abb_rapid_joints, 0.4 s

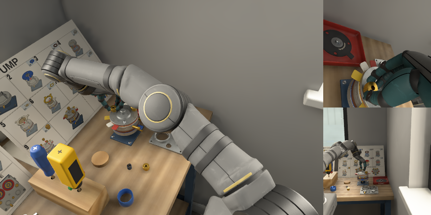R joints -149 -70 -130 38 -75 108 129, 535 -233 107, 1 -1 -100, -71 -70 0, 11, tips 13 27 104, 20 50 106, 5 52 105. Torso joints 573. Base. Camera 143 204 638, 33 -64 -69, -90 -43 -3
MoveAbsJ [-149.0,-70.1,-130.1,37.7,-74.7,108.3,129.5], vmax, fine, tool0;
g_MoveTo 11.0;
Set_thumb [12.6,27.3,104.4];
Set_index [20.4,50.3,106.0];
Set_middle [5.2,51.6,105.3];
Set_torso [572.9];
Set_base [0.0,0.0,0.0];

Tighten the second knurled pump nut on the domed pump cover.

MoveAbsJ [-143.0,-64.4,-128.3,52.5,-76.0,101.4,126.0], vmax, fine, tool0;
g_MoveTo 11.8;
Set_thumb [12.7,26.3,104.4];
Set_index [20.4,51.3,106.0];
Set_middle [5.2,52.6,105.3];
